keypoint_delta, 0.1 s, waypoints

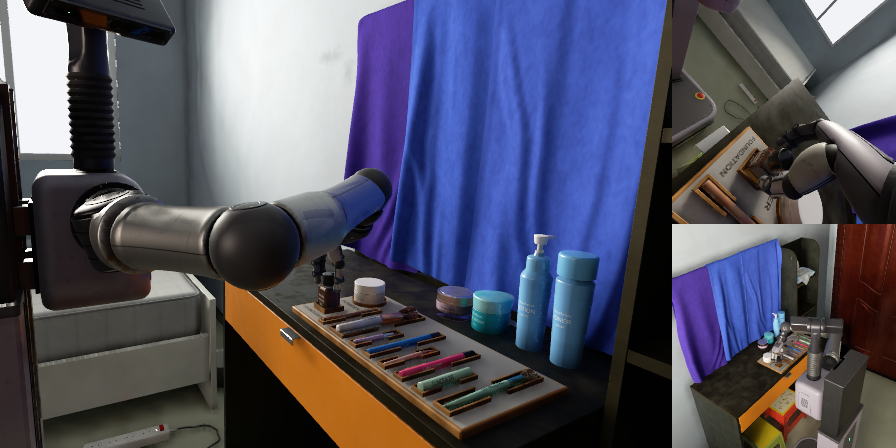R -4 246 786, 0 100 0, -50 0 86, 44, tips 12 11 105, 20 67 106, 5 67 105, -8 34 55. Base. Camera 1061, 1 18 98, 100 -3 0

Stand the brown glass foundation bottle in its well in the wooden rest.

R500390500503500497497500503t500500500i500501500m500500500r500500500 B500500500
